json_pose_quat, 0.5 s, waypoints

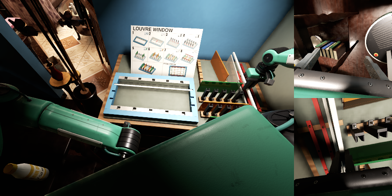R 338 -727 114, -1 0 -100, 49 87 0, 10. L 298 65 90, 16 46 -87, -66 -61 -44, 110. Base. Head -24 56. Camera 120 -33 712, 52 -22 -83, -40 -92 0
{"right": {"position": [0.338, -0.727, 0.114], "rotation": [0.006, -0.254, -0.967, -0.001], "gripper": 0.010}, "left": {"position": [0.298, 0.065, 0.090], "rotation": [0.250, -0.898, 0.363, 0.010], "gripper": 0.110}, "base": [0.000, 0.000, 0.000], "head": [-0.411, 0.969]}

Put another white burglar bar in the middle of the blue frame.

{"right": {"position": [0.362, -0.674, 0.213], "rotation": [-0.006, -0.328, -0.945, 0.002], "gripper": 0.000}, "head": [-0.412, 0.968]}
